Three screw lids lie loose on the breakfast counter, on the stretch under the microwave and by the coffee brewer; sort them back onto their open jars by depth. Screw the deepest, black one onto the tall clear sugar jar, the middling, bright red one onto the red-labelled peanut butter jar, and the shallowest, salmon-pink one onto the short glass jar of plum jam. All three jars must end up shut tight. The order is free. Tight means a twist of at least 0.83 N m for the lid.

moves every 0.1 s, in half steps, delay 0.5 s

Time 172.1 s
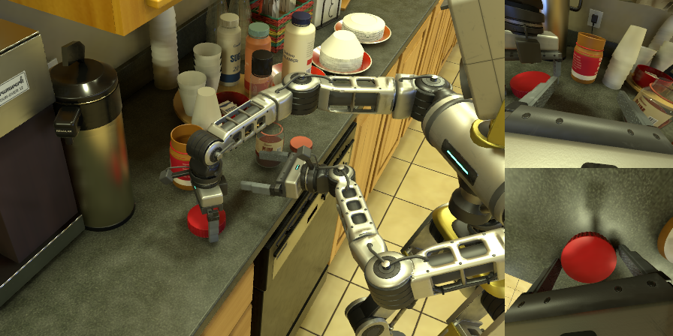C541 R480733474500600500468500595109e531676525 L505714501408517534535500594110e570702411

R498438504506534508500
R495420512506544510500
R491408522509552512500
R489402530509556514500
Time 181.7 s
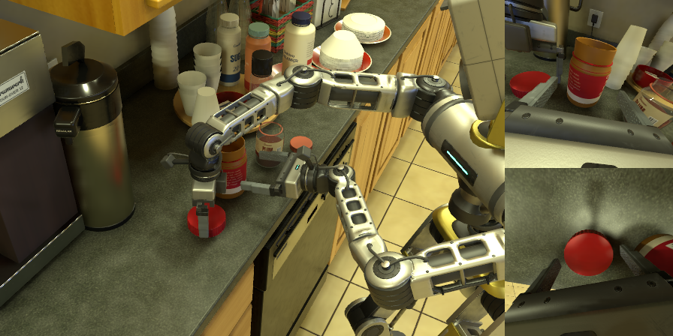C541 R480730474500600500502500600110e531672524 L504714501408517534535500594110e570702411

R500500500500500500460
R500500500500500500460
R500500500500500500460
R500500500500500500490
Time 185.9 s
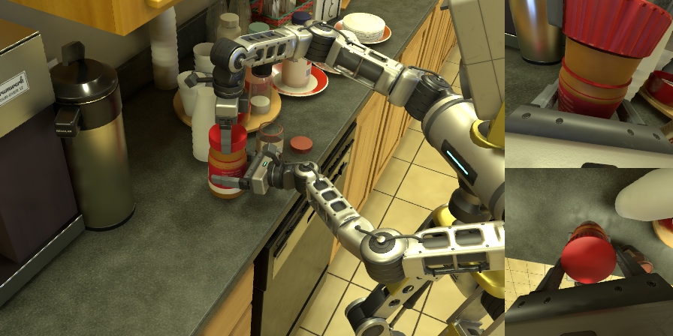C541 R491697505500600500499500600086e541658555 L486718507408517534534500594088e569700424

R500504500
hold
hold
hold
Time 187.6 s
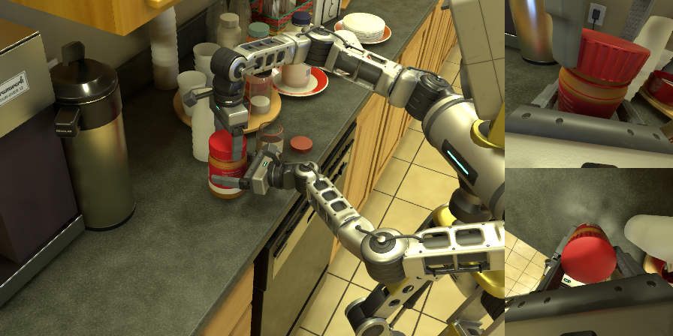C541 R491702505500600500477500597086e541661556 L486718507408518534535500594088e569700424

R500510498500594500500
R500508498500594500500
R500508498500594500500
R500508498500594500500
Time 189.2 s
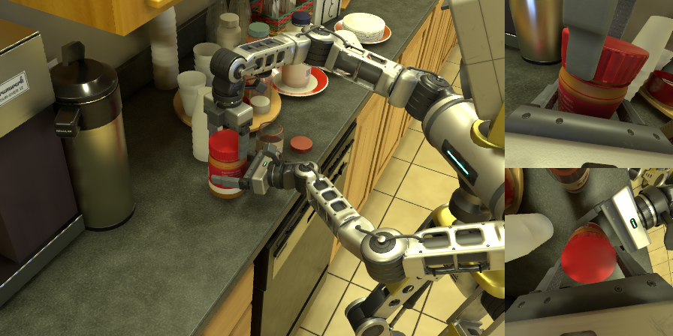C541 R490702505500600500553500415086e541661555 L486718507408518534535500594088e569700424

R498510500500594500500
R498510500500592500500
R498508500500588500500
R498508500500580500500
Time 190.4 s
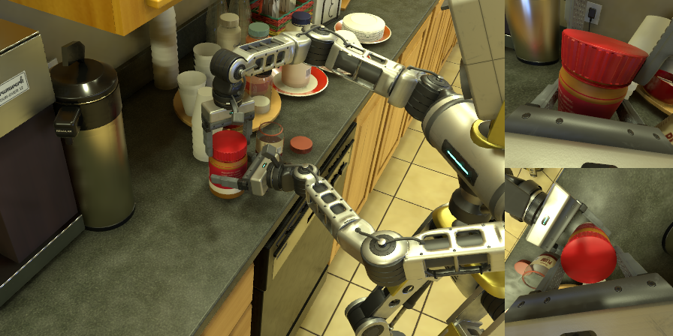C541 R491703505500600500408500460086e541660556 L486718507410517539540500592089e569700422

hold
hold
R496506502500508500500 L500502500500494500500
R496504502500502500524 L500500500500498500519
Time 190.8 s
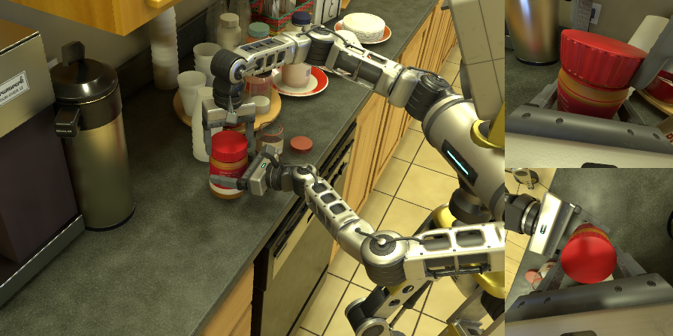C541 R491703505500600500406500467085e541660556 L486718507409518538539500592091e569700423

hold
R498502502500502500500 L498502498500498500500
hold
R500498500 L502500498
R498496500500498500500 L518498493500494500500
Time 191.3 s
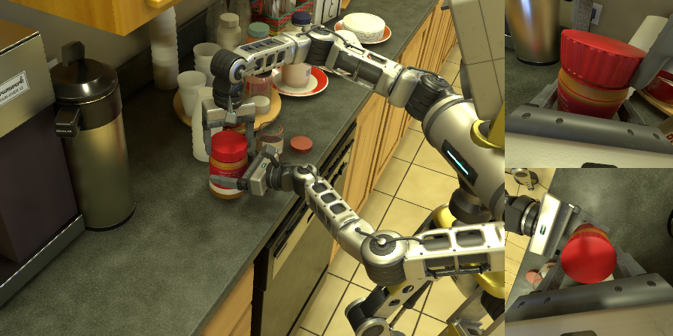C541 R491703505500600500406500467100e541660556 L486718507410518539539500592109e569700422

R500492500500494500500 L537494484500490500500
R500482498500478500500 L563486475
R500472498500458500500 L585482472498500500493
R502464500500442500500 L598488492500518500500
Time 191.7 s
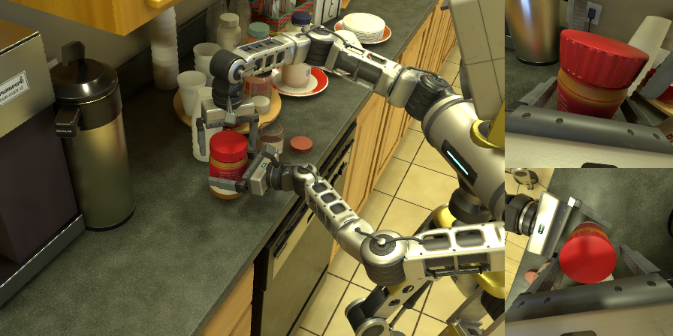C541 R491703506500600500405500467109e541661556 L486718507409517538539500592109e569700422

R504460504498428500500 L601500520500536500488
R513466511498416500500 L588508548500550500500
R521474521500406500497 L573512567500560500500
R529486529500402500500 L549514574498558500500
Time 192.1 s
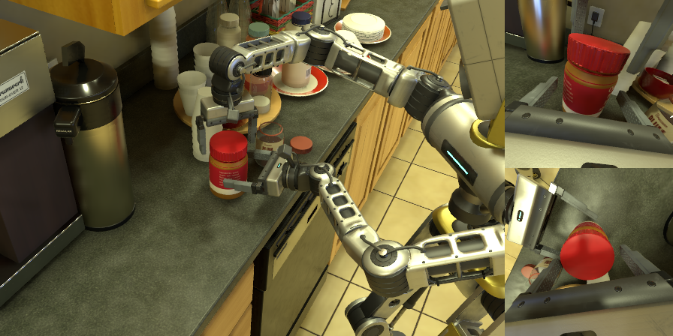C541 R490700506500600500413501451109e541659555 L500715502408518535535500594108e570702414

R533494533500400500496 L527512571500550500500
R540504538500398500500e528506547 L512510556500536500500
R544508542500398500500 L507506534500522500500
R546508542500400500500 L505502516500512500500
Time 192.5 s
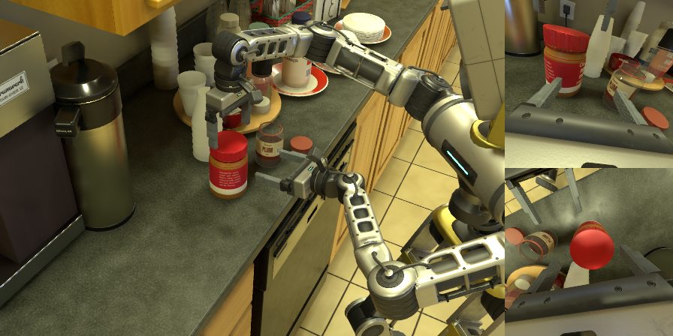C541 R493692508500600500458500409107e542658557 L519716511425517564565500576096e570701405

R546508542500400500495 L500502504
R546508542500400500500
R546508542500398498497
R544508542500398498500
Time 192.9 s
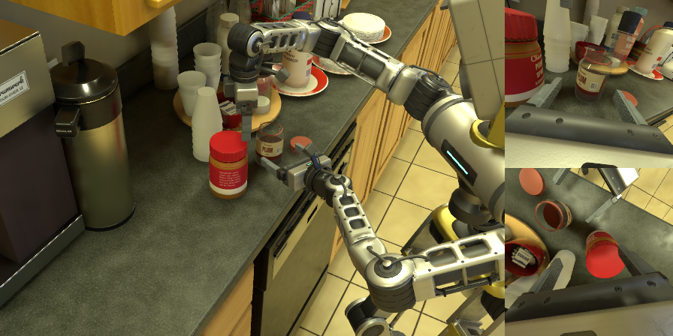C541 R502692516500600500533500406103e548660567 L523718523446517582584500555096e569699408

R544510542500400500497
R546510542500400500500
R546508540500398500500
R544508540500398500500
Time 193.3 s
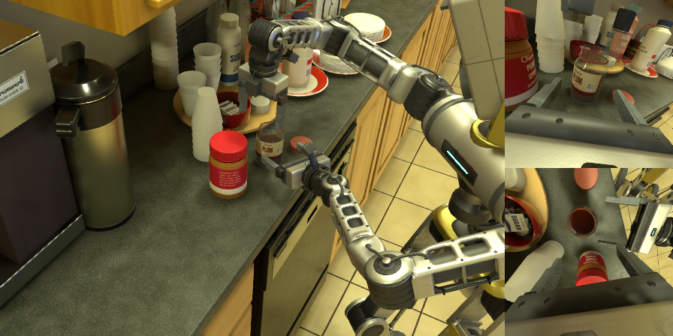C541 R512694525500600500589500455095e556664577 L523718524448518583585500553096e569698408

R544508542502398500495
R544508542502400500500
R544510540500402498500
R535514533500408498500
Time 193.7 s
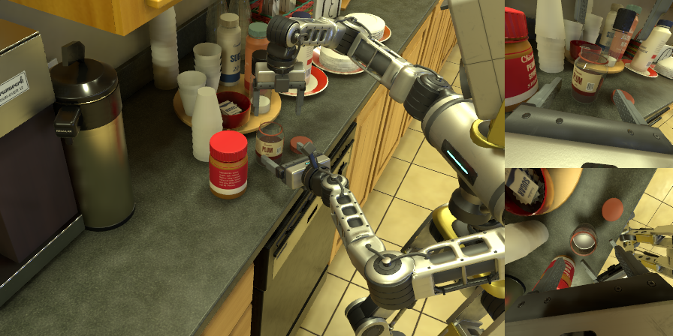C541 R522696534499600499595501530092e566668585 L523718524448518583585500553096e569698408

R529520527500418500497
R525540523500432500500e545516516 L500500500
R521564521500444500500e547520514 Le500500500
R511584512500454500500e540516510
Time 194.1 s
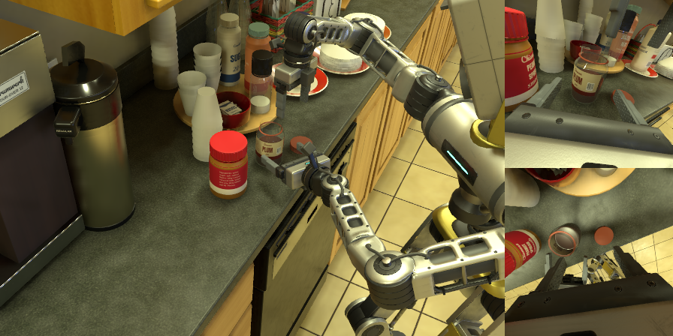C541 R532698544500600500548500587087e578672591 L523718523448518583585500553096e569698408

R504590502500464500500e530506507
R502574500502476500500e518504503
R500548500500486500500
R500522500500492500500
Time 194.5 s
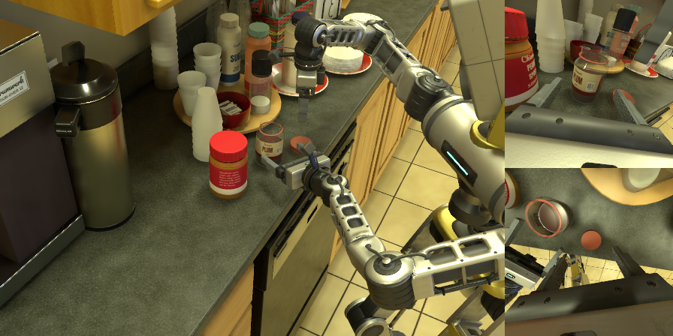C541 R538707549500600500497500600084e589675595 L523718523447518583585500553096e569698408

hold
R500500500
hold
R500502500
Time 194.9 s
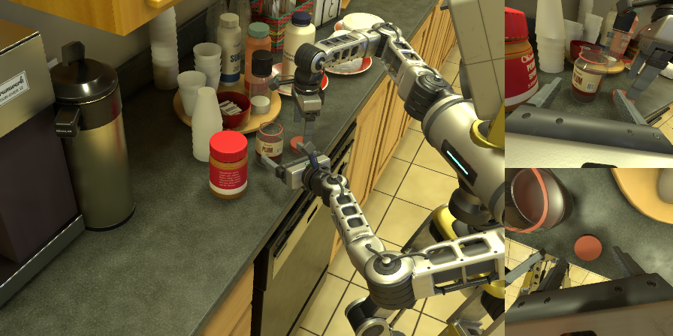C541 R538723549500600500477500597084e593676596 L523718524447518583585500553096e569698408

R500510498
R502520498 L498500502
R502530500 L492502510
R502534500 L485504523
R502528500 L477508535
R500520500500500500460 L472510541
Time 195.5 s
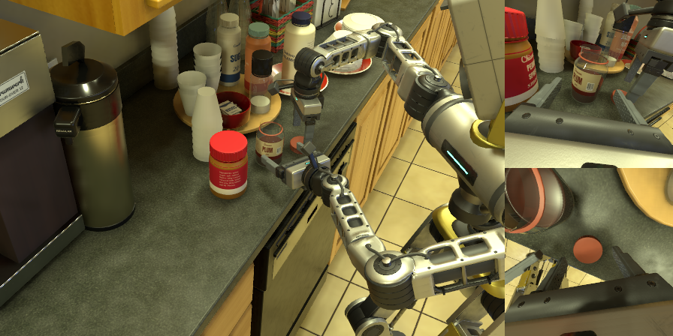C541 R538724549500600500476500597084e593676596 L523718524447518583585500553096e569698408

R500512500500500500460 L472508541
R500504500500500500460 L475506535
R500500500500500500490 L483506527
R500500500500500500490 L487504519
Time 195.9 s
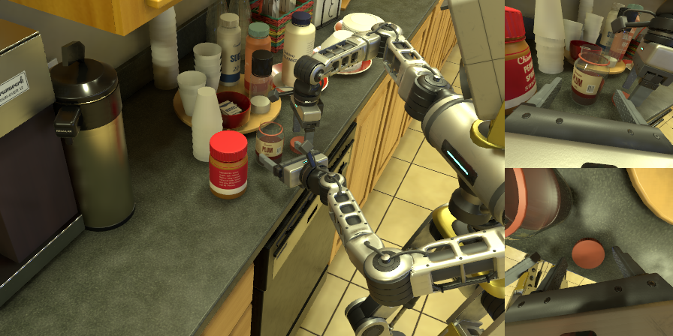C541 R539731549500600500475500597084e594676596 L521719527448518583585500553096e568699414

R500500500500500500490 L492502510
hold
hold
L500500500500500500460
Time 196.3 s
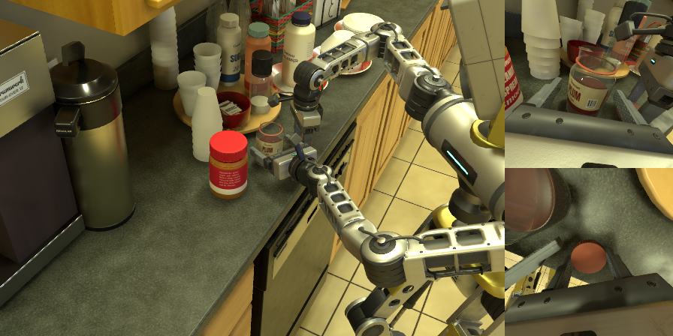C541 R539733549500600500475500597059e593676596 L515721536448518583585500553096e569699424

L500500500500500500460
L500500500500500500460
hold
hold
